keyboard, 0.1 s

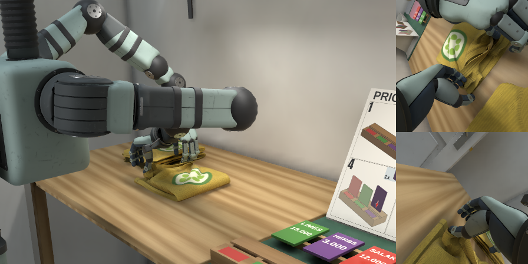R -178 417 1384, -22 95 24, -65 -32 69, 32, tips 13 17 105, 17 62 105, 4 62 105, -11 62 102. L -72 416 1463, -17 94 29, -51 -33 79, 32, tips 13 -17 104, 18 -62 105, 3 -61 105, -10 -62 102. Base. Camera 465, -1 23 97, 100 5 0

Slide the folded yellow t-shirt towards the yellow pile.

R> a2 w1 i1 j1 L> a1 w2 i1 j1
